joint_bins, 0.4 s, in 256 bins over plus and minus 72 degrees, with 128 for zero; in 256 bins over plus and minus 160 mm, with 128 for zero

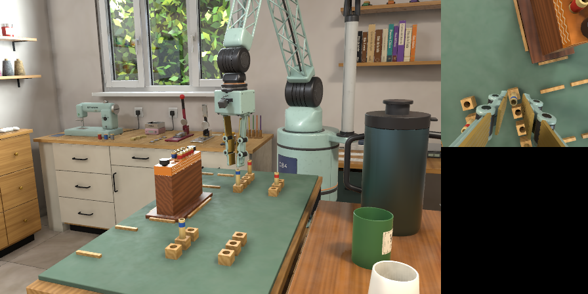R joints -21 28 126 0 25 7, 582 209 134, 0 0 -100, 24 -97 0, 30. Torso joints 175. Base. Camera 1356 1271 453, -54 -81 -20, -83 56 -3

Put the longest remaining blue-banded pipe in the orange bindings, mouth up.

128 129 129 128 126 129 43 128 128 128 128
